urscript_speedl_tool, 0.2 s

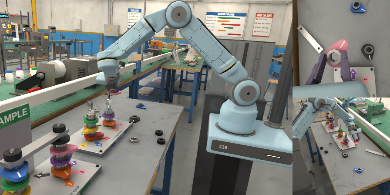R -127 260 1028, 12 77 63, 98 0 -18, 34. Camera 404, 2 27 96, 100 -6 0

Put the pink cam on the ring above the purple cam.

speedl(in_tool([-0.069, 0.043, -0.242, -0.44, 0.00, 0.53]), a=5)
rq_move(170)
